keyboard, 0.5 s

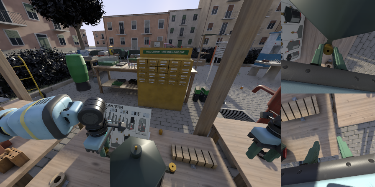R 443 371 201, 1 100 0, 98 -1 -20, 46. L -150 396 239, 0 100 1, -17 1 -99, 24. Base. Camera 1359, 0 47 88, 100 0 0

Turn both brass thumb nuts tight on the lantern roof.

R> a49 r30 s3 q38 L> x6
